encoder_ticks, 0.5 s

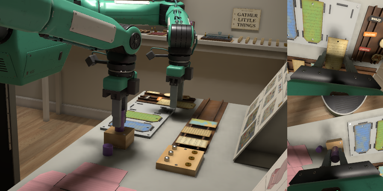R joints 110 46 -115 122 -84 74 -108, 479 -195 61, -1 -1 -100, 0 100 -1, 23. L joints 92 30 -97 103 90 -84 72, 558 87 43, 1 0 -100, 2 100 0, 59. Torso joints 526. Base. Camera 814 -1004 393, -31 91 -29, 94 33 5
3298,2572,735,3434,1094,2891,820,23,3096,2392,946,3224,3069,1098,2870,59,526,0,0,2048

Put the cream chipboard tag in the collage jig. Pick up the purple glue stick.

3300,2572,736,3433,1098,2894,819,12,3086,2416,935,3381,3044,1103,3007,51,523,0,0,2048
